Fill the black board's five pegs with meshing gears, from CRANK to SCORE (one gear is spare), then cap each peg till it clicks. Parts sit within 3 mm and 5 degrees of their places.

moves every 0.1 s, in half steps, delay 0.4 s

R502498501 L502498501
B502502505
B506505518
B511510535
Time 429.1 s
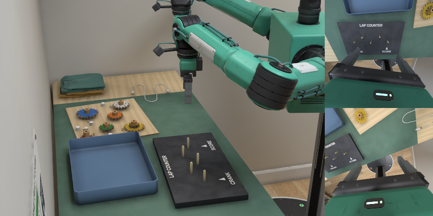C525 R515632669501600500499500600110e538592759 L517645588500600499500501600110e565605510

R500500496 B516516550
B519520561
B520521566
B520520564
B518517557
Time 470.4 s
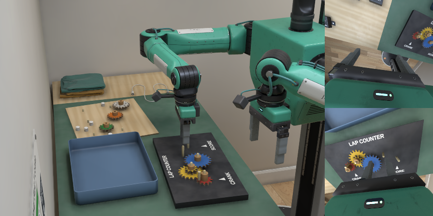C525 R514684587500600500485500599037e489628675 L562645500500600500467500594110e645620473

R416498570500496500503
R414500572
R414500572500498500500
R416498572502498502500
R416498570502496502500
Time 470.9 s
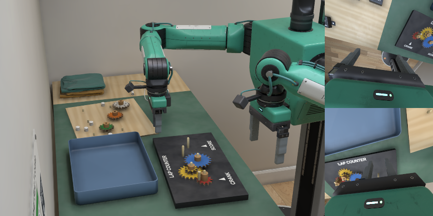C525 R491684606500600500482500598037e488628698 L562645500500600500467500594110e646620473

R416498570e510496544
R416498572500498500500e508496538
R421500569500498500500e508498529
R428504564500498500503e507502523
R437510555
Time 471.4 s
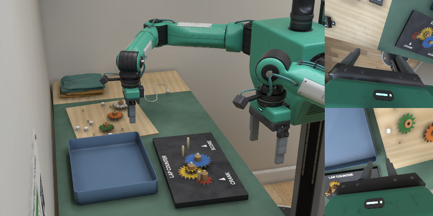C525 R468684624500600500479500598040e491629714 L562645500500600500467500594110e646620473

R446516546502498502500
R463524533
R477528521
R490524511500500500500
R497514506
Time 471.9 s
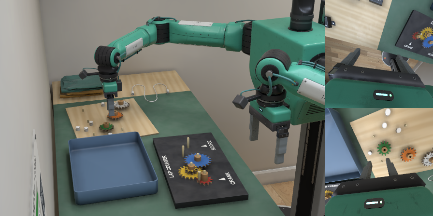C525 R448685641501600500478500598043e494629723 L562645500500600500467500594110e646620473

R502506502
hold
hold
hold
hold
